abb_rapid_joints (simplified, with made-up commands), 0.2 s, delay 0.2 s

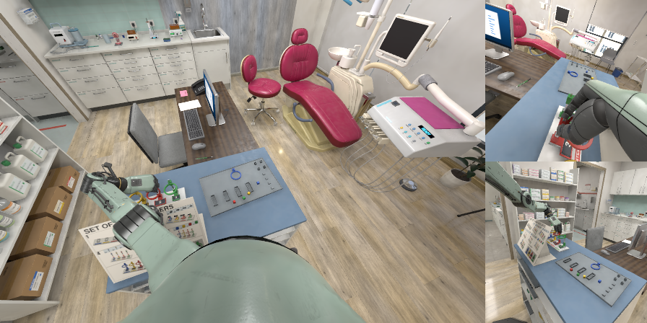R joints -58 52 32 -39 -96 137, 566 485 147, 30 11 -95, 30 -95 -1, 3, tips 20 39 149, 22 70 151, 8 53 83, -14 50 74. Torso joints 791. Base. Camera 107 3 917, 64 2 -77, 3 -100 0
MoveAbsJ [-57.7,51.6,32.1,-38.5,-95.9,136.7], v10, fine, tool0;
g_MoveTo 3.2;
Set_thumb [19.7,39.2,149.1];
Set_index [21.6,70.3,150.9];
Set_middle [7.9,52.6,83.3];
Set_ring [-13.6,49.5,74.3];
Set_torso [791.2];
Set_base [0.0,0.0,0.0];

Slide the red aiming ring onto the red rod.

MoveAbsJ [-57.7,51.9,31.5,-38.5,-95.6,136.9], v20, fine, tool0;
g_MoveTo 4.7;
Set_thumb [19.7,38.2,149.1];
Set_index [21.5,71.5,151.0];
Set_middle [7.8,52.5,83.9];
Set_ring [-13.6,49.6,74.3];
